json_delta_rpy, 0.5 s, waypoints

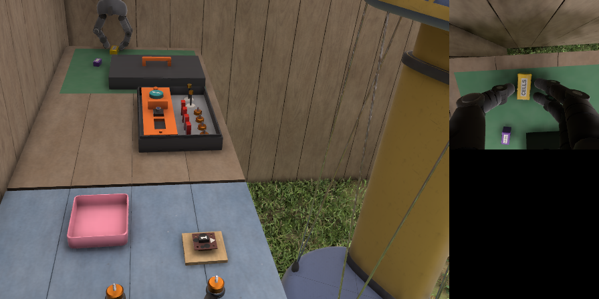R 492 -1037 836, -1 0 -100, -88 48 0, 37, tips 0 -30 176, 15 29 178, -15 29 178. Base. Camera 1038 614 1412, -48 -71 -52, -85 52 7

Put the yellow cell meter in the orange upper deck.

{"arm": {"position": {"x": -0.5, "y": 0.2, "z": -9.0}, "rotation": {"roll": -0.1, "pitch": -0.1, "yaw": 0.0}, "grip": 0.26, "thumb": {"thumb_x": 0.0, "thumb_y": -2.3, "thumb_z": 0.3}, "index": {"index_x": 0.0, "index_y": 0.8, "index_z": 0.4}, "middle": {"middle_x": 0.0, "middle_y": 1.1, "middle_z": 0.5}}}
